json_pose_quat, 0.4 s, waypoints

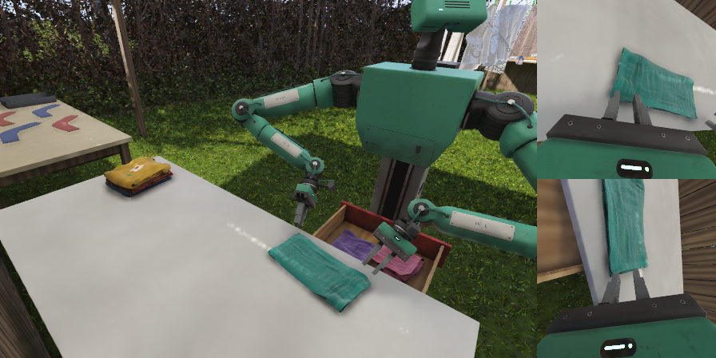R 443 -173 857, 75 23 -63, 64 1 77, 24. L 475 99 859, 69 -29 -67, -12 -95 29, 24. Base. Camera 1111 225 1461, -68 -55 -49, -64 77 3
{"right": {"position": [0.443, -0.173, 0.857], "rotation": [0.223, 0.600, 0.673, 0.371], "gripper": 0.024}, "left": {"position": [0.475, 0.099, 0.859], "rotation": [0.158, 0.913, -0.002, 0.376], "gripper": 0.024}, "base": [0.000, 0.000, 0.000]}

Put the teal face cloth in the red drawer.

{"right": {"position": [0.455, -0.176, 0.889], "rotation": [0.150, 0.566, 0.743, 0.325]}, "left": {"position": [0.471, 0.090, 0.870], "rotation": [0.137, 0.933, -0.002, 0.332]}}
